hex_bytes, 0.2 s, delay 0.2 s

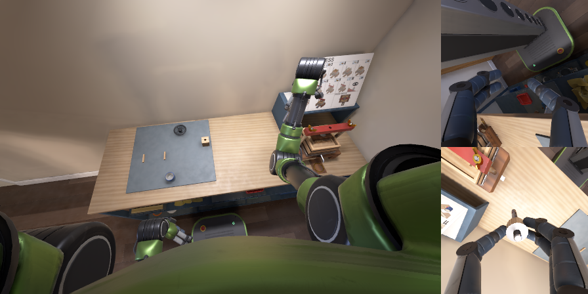R 347 532 531, 0 100 0, -67 0 -74, 24, tips 0 -19 144, 12 22 146, -12 22 146. L -164 808 -13, 51 82 -25, -65 56 51, 44, tips 0 31 146, 12 -30 147, -12 -30 147. Base. Head -9 60. Camera 1726, 0 87 50, 100 0 0

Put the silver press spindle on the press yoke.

A095D97C1804809937ECD800800800800800800800800800800800800800800800A76800800800800800800800800800800800800800800
